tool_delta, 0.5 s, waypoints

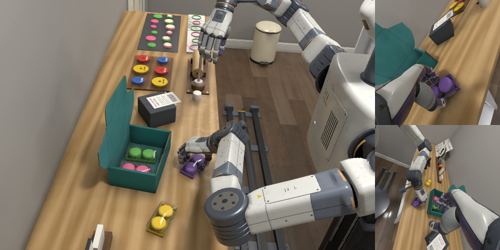R 131 549 1052, 0 100 0, -44 0 -90, 40, tips 15 19 124, 21 75 126, 4 74 125, -13 75 122, -27 77 110. L 84 869 895, -10 99 1, 80 9 -59, 48, tips 15 -15 124, 21 -78 125, 4 -78 125, -13 -77 122, -28 -75 110. Camera 893, 4 62 78, 100 -7 0

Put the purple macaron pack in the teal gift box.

R500500500500500500501t500499500i500499499m500500500r500500500l500500500 L475467426497496482484t501490499i500507500m500505500r500501500l500502500
